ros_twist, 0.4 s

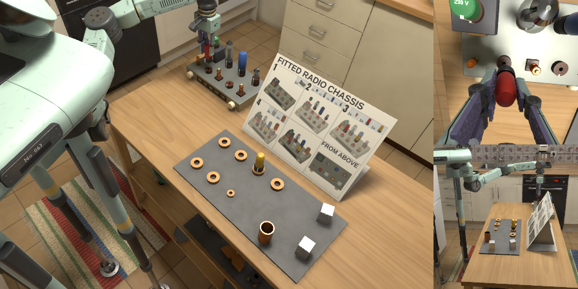R 795 -90 159, -1 0 -100, -29 -96 0, 25. Base. Camera -177 -581 908, 57 27 -77, 42 -91 0

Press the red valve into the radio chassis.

twist: {linear: {x: 0.011, y: 0.006, z: -0.044}, angular: {x: 0.00, y: 0.00, z: -0.02}}
gripper: {position: 0.016}
cmd_vel: {linear: {x: 0.000, y: 0.000}, angular: {z: 0.000}}
